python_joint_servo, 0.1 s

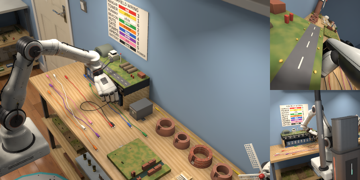R joints -9 24 101 -63 76 111, 639 -18 34, 18 -4 -98, -13 -99 2, 0, tips 25 52 154, 26 77 157, 9 64 90, -14 61 80, -31 59 73. Torso joints 408. Base. Camera -134 -1266 1181, 48 65 -59, 80 -60 0
arm.servo_j([-0.166, 0.413, 1.769, -1.106, 1.330, 1.932])
arm.gripper.move(0.000)
arm.move_thumb(0.025, 0.052, 0.154)
arm.move_index(0.026, 0.077, 0.157)
arm.move_middle(0.009, 0.064, 0.090)
arm.move_ring(-0.014, 0.061, 0.080)
arm.move_little(-0.031, 0.059, 0.073)
torso.move(0.408)
base.move(0.000, 0.000, 0.000)

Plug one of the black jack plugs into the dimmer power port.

arm.servo_j([-0.164, 0.424, 1.751, -1.106, 1.338, 1.923])
arm.move_thumb(0.028, 0.071, 0.145)
arm.move_index(0.030, 0.059, 0.146)
arm.move_middle(0.009, 0.064, 0.089)
arm.move_little(-0.030, 0.059, 0.073)
